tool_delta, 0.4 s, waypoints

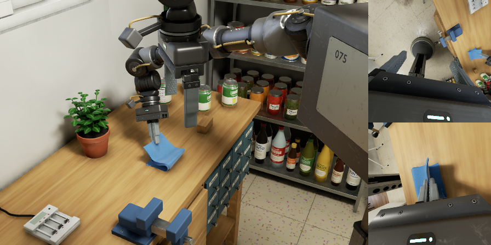R -105 771 1146, 12 84 -53, -82 39 43, 3. L -8 331 610, 0 100 0, -28 0 96, 110. Camera 1723, 0 52 85, 100 1 0

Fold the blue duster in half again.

R490523516506499502497 L500500500500500500500
